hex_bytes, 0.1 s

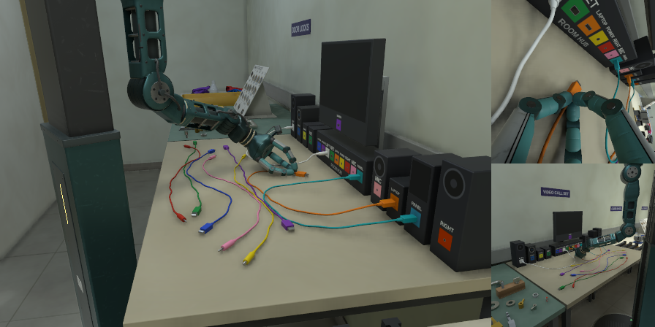R 126 342 1009, 74 46 -48, -27 -45 -85, 2, tips 0 -10 153, 7 4 153, -8 5 153. Base. Camera 1210, -1 30 95, 100 3 0

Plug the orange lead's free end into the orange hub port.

80B8087F7800800800FEE800800800800800800800800800800800800
